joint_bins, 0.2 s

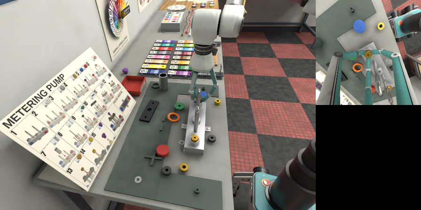R joints 109 30 -104 122 98 -78 -40, 482 -20 66, 0 0 -100, -64 77 0, 19, tips 0 -18 199, 14 7 199, -11 7 199. Torso joints 309. Base. Camera 396 558 550, 31 -68 -66, -93 -36 -7

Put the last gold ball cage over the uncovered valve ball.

128 128 128 128 128 128 128 28 128 125 129 132 130 129 125 130 129 128 128 128 128
